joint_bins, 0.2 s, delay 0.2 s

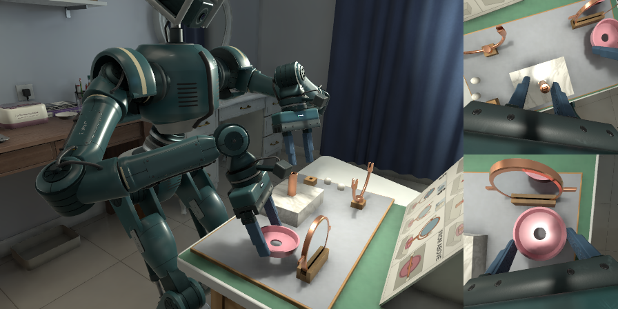R joints 46 49 -49 114 -126 85 34, 489 -211 62, 39 12 -91, 28 -96 -1, 89. L joints 73 21 -66 111 -117 100 51, 443 11 149, 31 -15 -94, -49 -87 -2, 40. Torso joints 323. Base. Camera 755 -698 429, -56 75 -34, 80 60 1

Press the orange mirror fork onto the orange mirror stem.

141 105 121 135 125 151 151 184 131 134 129 112 139 122 82 92 128 128 128 128
